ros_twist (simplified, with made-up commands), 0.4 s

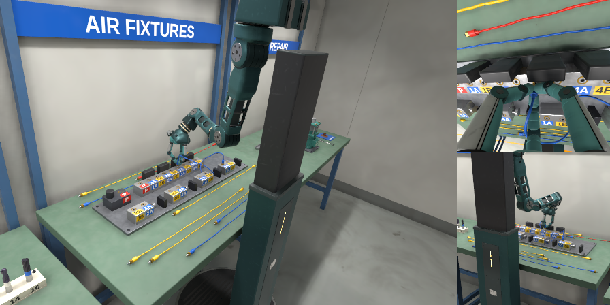R 419 -24 90, -9 17 -98, -61 -79 -8, 5, tips 0 -8 150, 9 5 150, -13 7 152. Base. Camera -463 875 730, 50 -76 -41, -80 -59 12

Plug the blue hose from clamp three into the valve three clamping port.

twist: {linear: {x: 0.000, y: -0.001, z: 0.005}, angular: {x: 0.00, y: 0.00, z: 0.00}}
gripper: {position: 0.014}
thumb: {thumb_x: 0.000, thumb_y: -0.021, thumb_z: 0.021}
index: {index_x: 0.022, index_y: 0.012, index_z: 0.034}
middle: {middle_x: -0.023, middle_y: 0.013, middle_z: 0.032}
cmd_vel: {linear: {x: 0.000, y: 0.000}, angular: {z: 0.000}}
